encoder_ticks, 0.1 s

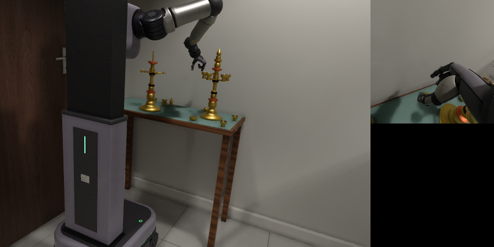R joints 131 45 31 113 48 48 -31, 573 -191 1030, 41 35 -84, 64 -77 -1, 33, tips 12 8 105, 13 71 105, 5 37 62, -8 34 55. Torso joints 839. Base. Camera -908 -721 1089, 90 35 -25, 38 -92 10
3538,2561,2397,3334,2594,2594,1690,33,12,8,105,13,71,105,5,37,62,-8,34,55,839,0,0,2048

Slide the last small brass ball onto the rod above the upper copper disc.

3400,2474,2417,3185,2615,2637,1784,34,12,7,105,13,71,105,5,37,62,-8,34,56,839,0,0,2048
